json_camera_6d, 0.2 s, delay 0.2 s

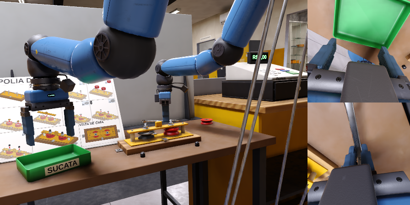R 55 73 1008, 5 99 12, 7 -12 99, 14. L -271 88 599, 5 99 12, 68 -12 72, 94. Base. Camera 245, -5 -99 -12
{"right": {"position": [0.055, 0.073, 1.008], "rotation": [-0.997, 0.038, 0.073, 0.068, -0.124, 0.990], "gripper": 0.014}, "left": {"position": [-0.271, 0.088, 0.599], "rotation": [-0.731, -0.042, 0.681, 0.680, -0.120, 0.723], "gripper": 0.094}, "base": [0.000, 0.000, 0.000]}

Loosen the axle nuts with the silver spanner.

{"right": {"position": [0.044, 0.060, 0.942], "rotation": [-0.628, -0.066, 0.775, 0.777, -0.112, 0.620], "gripper": 0.000}, "left": {"position": [-0.271, 0.088, 0.598], "rotation": [-0.731, -0.043, 0.681, 0.680, -0.120, 0.723], "gripper": 0.094}, "base": [0.000, 0.000, 0.000]}
